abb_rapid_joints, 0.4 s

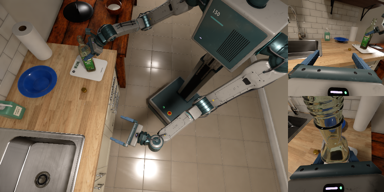R joints 12 38 108 14 -71 32, 640 -500 170, 73 -30 -61, -38 -93 0, 62. L joints 30 -9 67 -106 60 -80, 750 -34 136, 46 -88 -7, -89 -46 0, 110. Torso joints 878. Camera 785 122 934, -30 -24 -92, -76 65 8
T_ROB_R: MoveAbsJ [12.3,38.0,107.8,13.9,-71.4,32.4], vmax, fine, tool0;
T_ROB_R: g_MoveTo 61.5;
T_ROB_L: MoveAbsJ [30.3,-8.9,66.6,-106.4,59.8,-79.6], vmax, fine, tool0;
T_ROB_L: g_MoveTo 109.7;
Set_torso [877.8];

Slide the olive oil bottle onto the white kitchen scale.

T_ROB_R: MoveAbsJ [12.5,37.9,107.6,13.8,-71.7,32.0], vmax, fine, tool0;
T_ROB_R: g_MoveTo 101.5;
